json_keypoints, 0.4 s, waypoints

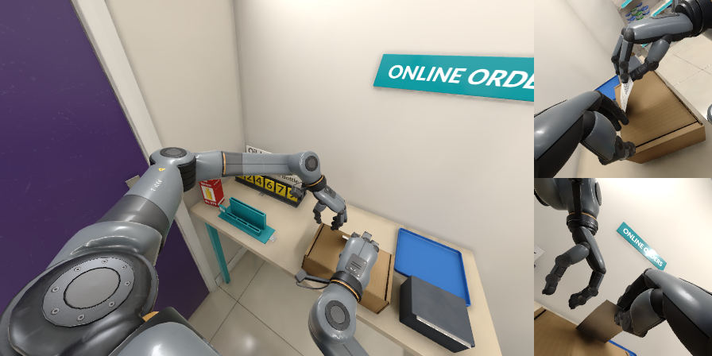R 499 -30 167, 81 -12 -57, 56 -14 82, 0, tips 17 37 122, 24 50 124, 6 53 124, -13 47 121. L 556 63 134, -1 -1 -100, -11 99 -1, 30, tips 17 -23 124, 26 -70 124, 6 -70 125, -15 -71 121. Base. Camera 126 44 611, 69 40 -61, 50 -87 0
{"right": {"points": [401.6, -15.0, 235.7, 493.4, -28.3, 158.9, 504.5, -31.0, 175.2], "thumb": [17.0, 37.4, 122.0], "index": [23.7, 49.7, 123.6], "middle": [5.6, 52.6, 123.7], "ring": [-12.6, 47.3, 121.2]}, "left": {"points": [556.9, 64.1, 254.3, 553.2, 88.1, 134.1, 558.6, 38.4, 134.4], "thumb": [16.9, -23.4, 123.8], "index": [25.6, -70.2, 124.4], "middle": [5.6, -69.6, 124.5], "ring": [-14.7, -70.7, 121.0]}, "base": [0.0, 0.0, 0.000]}

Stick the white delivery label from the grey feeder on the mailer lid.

{"right": {"points": [384.8, -13.9, 209.4, 476.5, -27.4, 132.5, 487.7, -30.2, 149.0], "thumb": [18.0, 43.3, 120.1], "index": [23.8, 46.0, 122.4], "middle": [5.6, 50.6, 122.7], "ring": [-12.8, 48.0, 121.2]}, "left": {"points": [552.4, 16.8, 248.5, 548.8, 40.8, 128.3, 554.1, -8.8, 128.6], "thumb": [17.0, -23.4, 124.3], "middle": [5.6, -69.0, 124.3], "ring": [-14.8, -70.5, 120.9]}}
